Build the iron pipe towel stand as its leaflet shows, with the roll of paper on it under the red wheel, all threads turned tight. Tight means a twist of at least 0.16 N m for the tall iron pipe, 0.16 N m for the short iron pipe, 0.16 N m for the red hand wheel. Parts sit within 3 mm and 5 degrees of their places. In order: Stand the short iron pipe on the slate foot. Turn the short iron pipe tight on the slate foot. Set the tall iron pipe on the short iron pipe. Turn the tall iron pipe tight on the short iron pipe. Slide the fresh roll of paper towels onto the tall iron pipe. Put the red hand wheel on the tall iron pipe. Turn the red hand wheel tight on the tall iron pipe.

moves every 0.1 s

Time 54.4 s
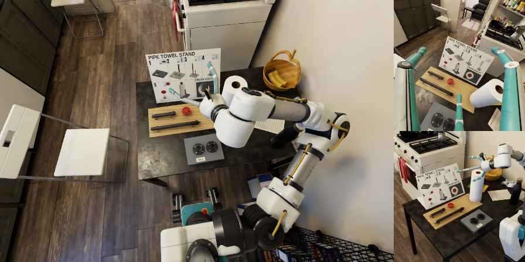C568 R500635348465551579594524526175t500404700i583548700m417548700e607627304

R499499499
R499495498
R499488497501500500500e500502500
R499478496e498497499
R499469495e498490497
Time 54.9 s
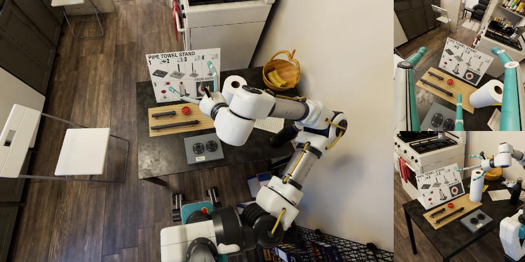C568 R499634350465550579594524526175t500404700i583548700m417548700e605629306

R499464496e498484495
R499461498e497481495
R499464500e498481495
R499470500e499483494
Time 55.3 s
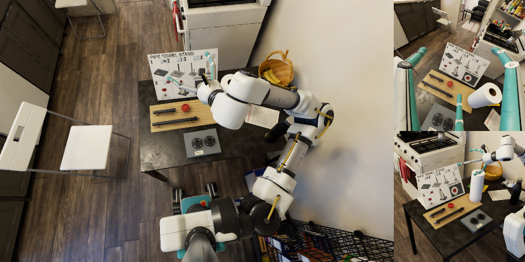C568 R498633361465550579594524526175t500404700i583548700m417548700e602633317

R499474500e501484494
R498475501e502484494
R498477500500500500500e502484494
R498483500e502490496
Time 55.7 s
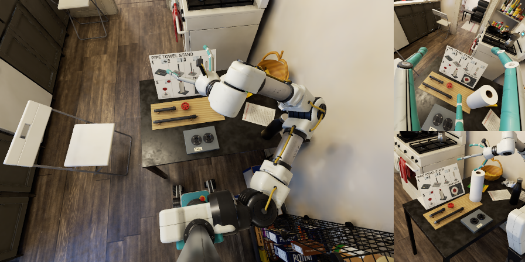C568 R496634370465550579594524526175t500404700i583548700m417548700e600636324

R499492500e502497497
Re502504499
R499499500
R499498498500500500500
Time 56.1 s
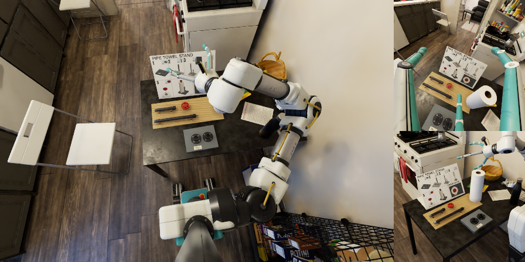C568 R496637373465551579594524526175t500404700i583548700m417548700e599639327

hold
hold
R493508500497502502500t500501500i499499500m501499500
R487520502493505504500t500507500i494497500m506497500
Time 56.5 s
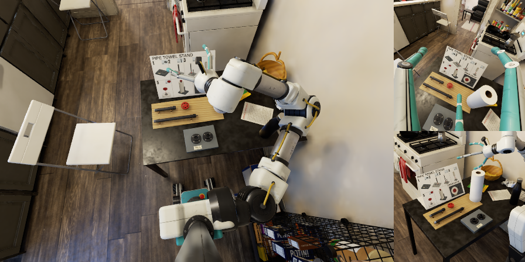C568 R495638374466551579594525524175t500405700i582547700m418547700e598640327

R478537505488509507500t500512500i490494500m510494500
R471548508485513510500t500511500i490495500m510495500
R466558509482516512500t500511500i491495500m509495500
R462562511480519513500t500511500i490495500m509495500
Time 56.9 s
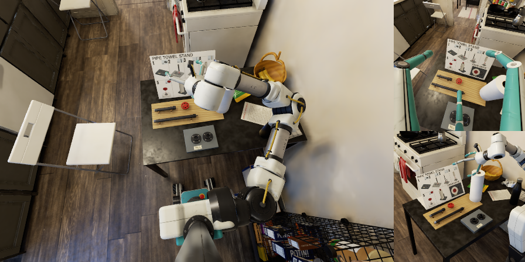C568 R487655376470561573592539505147t500421700i569540700m431540700e590645333

R460566511479521513500t500511500i491494500m509494500
R460567511479522513500t500511500i491494500m509494500
R460568510480523512500t500511500i491494500m509494500
R461568510481523512500t500511500i490495500m510495500
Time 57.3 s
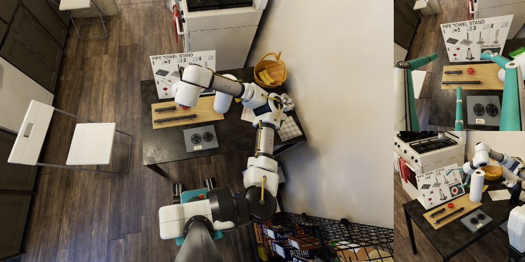C568 R475678379478574563583549472118t500436700i557533700m443533700e575655338

R461569509482524511500t500511500i490495500m510495500
R461569509483524510500t500511500i490495500m510495500
R462569509483525510500t500511500i490494500m510494500
R462570508484525509500t500512500i490494500m510494500
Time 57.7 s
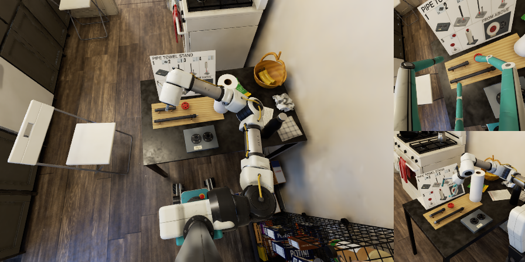C568 R463701382485584553565549441089t500450700i544526700m456526700e560667340

R463570508485525509500t500512500i490494500m510494500
R464571508486525508500t500512500i490494500m510494500
R466571508487525508500t500512500i490494500m510494500
R468571509488525507500t500512500i489494500m511494500
